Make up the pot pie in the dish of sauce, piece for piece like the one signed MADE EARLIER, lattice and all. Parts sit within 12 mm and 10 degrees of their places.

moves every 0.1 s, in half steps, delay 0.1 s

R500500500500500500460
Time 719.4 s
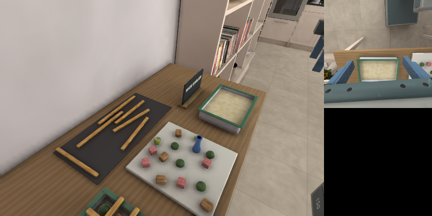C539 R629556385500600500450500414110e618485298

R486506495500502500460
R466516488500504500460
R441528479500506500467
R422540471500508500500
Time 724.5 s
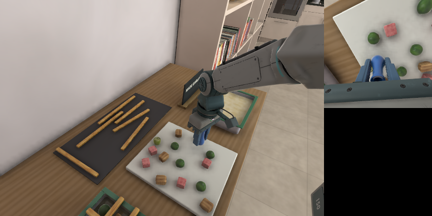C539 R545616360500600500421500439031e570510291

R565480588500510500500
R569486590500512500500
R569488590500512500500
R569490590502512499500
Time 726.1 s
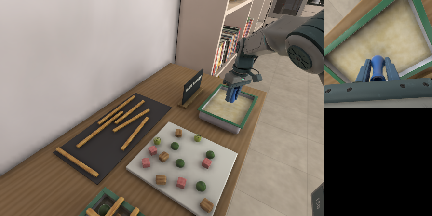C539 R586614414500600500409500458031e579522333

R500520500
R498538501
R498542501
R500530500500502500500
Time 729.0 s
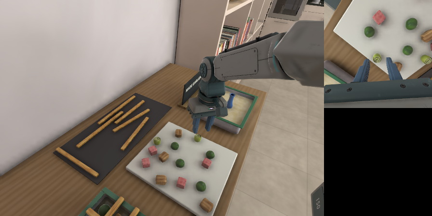C539 R539612358500600501402500478037e566513284

R433518416498508501500e487516444
R435518419498506501500e487516447
R448526436500506500500
R464530457
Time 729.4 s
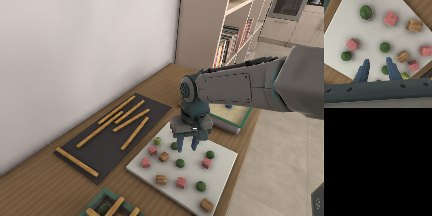C539 R525616341500600500401500483037e563517273

R484520479
hold
R500500500498500501500
hold
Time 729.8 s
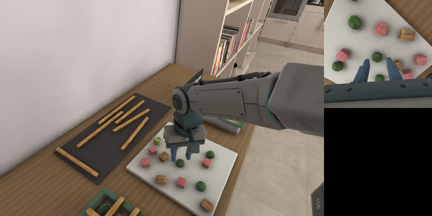C539 R523619339500600500401500484037e562518272

R501504502
R502516503
R502530503
R502534503
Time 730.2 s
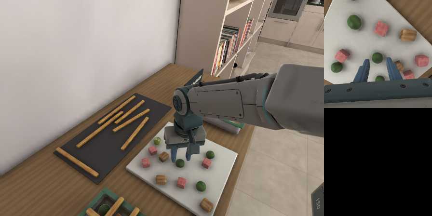C539 R524622339500600500401500484037e561519273

R503528500
R502516499
hold
hold
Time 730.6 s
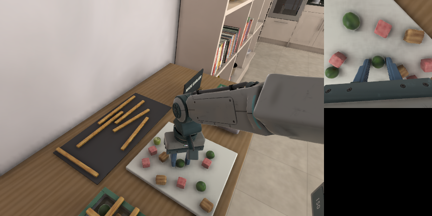C539 R524626339500600500401500484037e560521274

R501498502500500500493
hold
hold
hold
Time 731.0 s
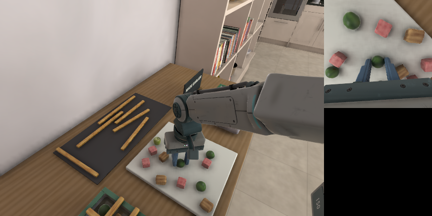C539 R524626339500600500401500484028e560521274

hold
hold
hold
R500500500500500500497
R500500500500500500497
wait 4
R501476502500502500500
R503454508500504500500
R520448535500512500500e512484509
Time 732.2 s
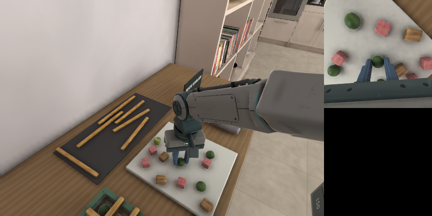C539 R524621340500600500401500485027e561519274

R539460564500522500500e505492526
R549474583500530500500e500498546
R554484593500532500500e495504556
R556490596500534500500e494512560
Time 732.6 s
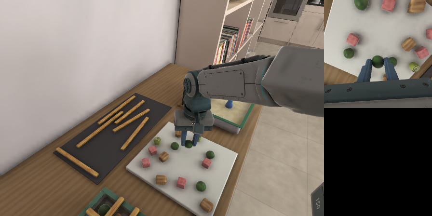C539 R534615356500600500400500505027e562518282

R556492596500534500500e493514563
R556490593500534500500e496516566
R555490594500534500500e498516567
R555492594500534500500e501520570
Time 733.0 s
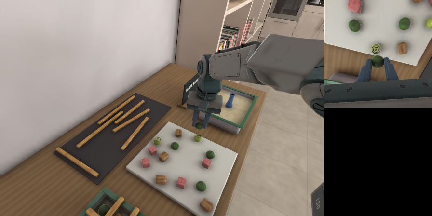C539 R546613376500600500405500530027e561521296

R555492594500532500500e503522573
R555492591500532500500e506524574
R554496587502532499500e509526571
R542508571502526499500e508526560
